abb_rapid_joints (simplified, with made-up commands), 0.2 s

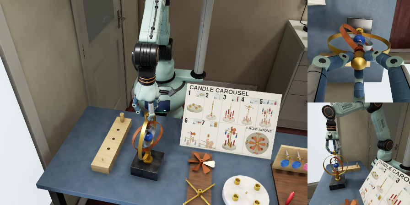R joints -3 19 92 1 66 35, 499 26 1136, -1 1 -100, 84 -54 -2, 22, tips 0 -18 146, 16 9 146, -17 10 146. Torso joints 320. Base. Camera 1247 172 1769, -79 -13 -60, -17 98 1
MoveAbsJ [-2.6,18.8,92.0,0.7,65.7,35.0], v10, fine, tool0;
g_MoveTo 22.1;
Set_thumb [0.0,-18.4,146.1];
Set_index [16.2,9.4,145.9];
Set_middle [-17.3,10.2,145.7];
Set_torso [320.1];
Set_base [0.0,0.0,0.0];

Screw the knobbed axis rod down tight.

MoveAbsJ [-2.7,19.3,92.5,0.4,64.9,43.2], v30, fine, tool0;
g_MoveTo 6.9;
Set_thumb [0.0,3.6,134.1];
Set_index [-10.8,-5.6,127.9];
Set_middle [9.7,-5.8,127.7];
Set_base [-0.1,0.0,0.0];
